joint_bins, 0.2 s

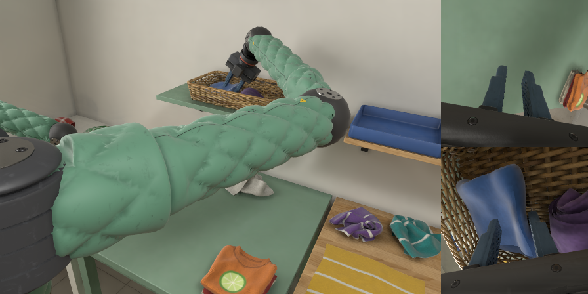R joints 86 23 -78 67 -79 74 41, 1000 -8 1198, 9 50 -86, 2 -87 -50, 36. L joints 72 69 -102 131 60 -36 81, 582 208 940, 30 -53 -79, 11 -81 58, 21. Torso joints 797. Base. Camera -31 -546 1558, 77 43 -46, 50 -87 3

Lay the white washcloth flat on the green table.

131 131 129 130 129 132 130 91 128 128 128 128 128 128 128 49 128 128 128 128
